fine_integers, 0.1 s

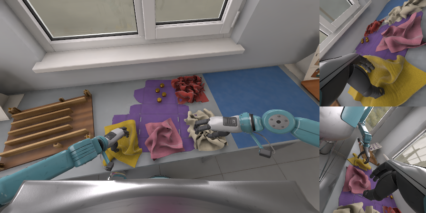R 308 -175 949, 8 30 -95, 23 92 31, 40, tips 15 19 125, 21 74 125, 4 74 125. L 315 184 817, 3 -1 -100, -91 42 -3, 62, tips 15 -8 124, 21 -85 126, 4 -85 125. Base. Head 0 56. Camera 115 0 1428, 56 0 -83, 0 -100 0
30813,-17474,94917,3741,30410,4884,3999,1483,1912,12472,2107,7422,12519,403,7399,12525,31527,18359,81733,-16846,26291,-443,6175,1520,-830,12417,2100,-8478,12557,407,-8532,12535,0,0,0,-1,9805

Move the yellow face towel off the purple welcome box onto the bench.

30813,-17484,94908,3740,30409,4890,4023,1480,1892,12473,2103,7465,12523,406,7420,12531,31528,18364,80333,-16831,26276,-409,6170,1530,-779,12415,2098,-8498,12556,409,-8494,12540,-1,4,0,3,9803
